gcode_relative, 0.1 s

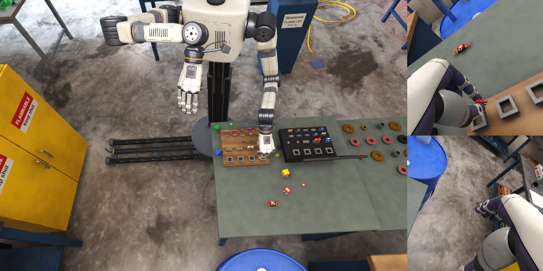R 521 19 1380, 0 0 -100, 100 0 0, 96, tips 15 -12 123, 21 106 124, 4 106 125, -13 107 122, -28 104 102. L 484 318 951, 9 -4 -100, -95 -31 -7, 0, tips 15 -40 124, 16 -55 125, 7 -45 63, -10 -43 56, -22 -42 51. Base. Camera 1024 182 2019, -48 -14 -86, -22 98 -4

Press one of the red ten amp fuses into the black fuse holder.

T2 G91 G1 X-10.9 Y1.0 Z2.9 A5.3 B1.4 C0.3 S0.0
